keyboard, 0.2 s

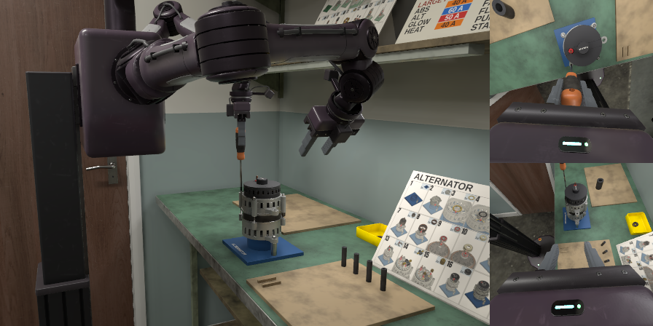R 158 128 920, -28 71 65, 92 0 40, 50. L -11 151 1270, 0 100 0, 7 0 -100, 31. Base. Camera 494, 0 17 99, 100 0 0

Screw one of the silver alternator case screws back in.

L> e25 x8
